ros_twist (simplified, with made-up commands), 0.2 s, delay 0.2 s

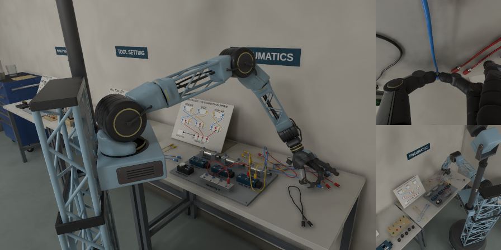R 893 33 26, 28 -53 -80, 95 30 13, 5, tips 0 -17 159, 30 110 169, 0 11 160, -30 107 170. Camera 58 -880 795, 23 90 -37, 96 -27 -6

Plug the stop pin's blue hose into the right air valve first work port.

twist: {linear: {x: -0.003, y: 0.005, z: 0.096}, angular: {x: 0.00, y: 0.00, z: 0.00}}
gripper: {position: 0.000}
thumb: {thumb_x: 0.000, thumb_y: 0.000, thumb_z: 0.000}
index: {index_x: 0.000, index_y: -0.014, index_z: 0.008}
middle: {middle_x: 0.000, middle_y: 0.000, middle_z: 0.000}
ring: {ring_x: 0.000, ring_y: -0.009, ring_z: 0.001}
